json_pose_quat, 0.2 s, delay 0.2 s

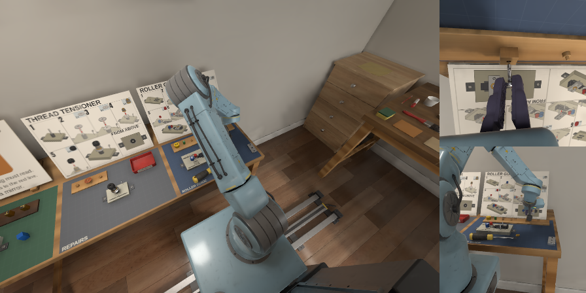R 606 -146 61, 56 15 -81, -34 94 -6, 9. Camera 6 148 713, 55 -30 -78, -48 -88 0
{"arm": {"position": [0.606, -0.146, 0.061], "rotation": [0.306, -0.172, 0.936, 0.026], "gripper": 0.009}}

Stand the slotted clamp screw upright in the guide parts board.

{"arm": {"position": [0.606, -0.146, 0.050], "rotation": [0.301, -0.173, 0.938, 0.022], "gripper": 0.000}}
